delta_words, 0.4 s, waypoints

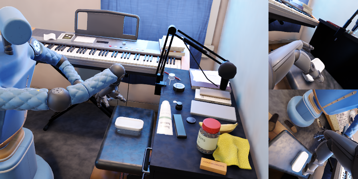R -66 780 1187, 38 87 31, -92 32 22, 96, tips 17 -20 118, 30 113 119, 6 114 121, -19 114 117. L -65 906 1390, 70 48 -53, -60 -2 -80, 96, tips 17 13 122, 29 -106 123, 6 -107 125, -13 -40 67. Camera 1568, 3 51 86, 100 -6 0

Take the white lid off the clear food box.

R right 5 down 26 away 13 cw 25 tipleft 10t500500500i500500500m500500500r500500500 L left 18 down 27 near 1 ccw 17 tipright 1t500500500r500500500
